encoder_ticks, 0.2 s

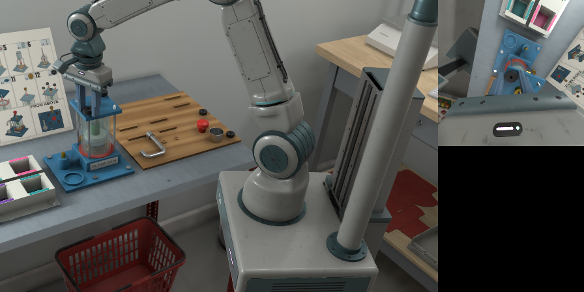R joints 36 24 10 101 -5 56 -79, 498 -232 1049, 0 0 -100, 82 -57 0, 32. Torso joints 555. Base. Camera 406 967 1750, -17 -82 -55, -99 13 12
2455,2318,2162,3197,1993,2682,1145,32,555,0,0,2048

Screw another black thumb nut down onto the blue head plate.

2510,2323,2232,3197,1957,2685,836,32,555,0,0,2048
